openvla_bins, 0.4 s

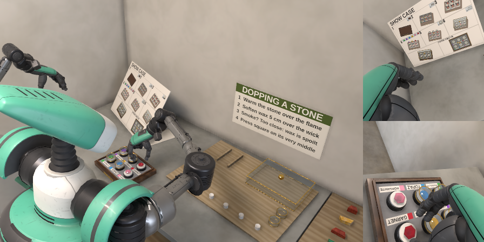R -172 151 1347, -1 84 54, -100 -3 2, 34, tips 15 22 124, 24 71 126, 6 71 125, -10 40 66, -21 39 60. L -520 -114 1305, -1 85 53, -59 42 -69, 96, tips 15 12 123, 21 -106 124, 4 -106 125, -13 -107 122, -28 -104 102. Base. Camera 932, 1 -85 -53

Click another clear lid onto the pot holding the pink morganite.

130 124 125 128 128 128 105 128 124 128 128 132 128 128 132 128 128 128 128 128 128 128 128 128 128 128 128 128 255 128 128 128 128 128 128 128 128 128 128 128 128 128 128 128 128 128 128
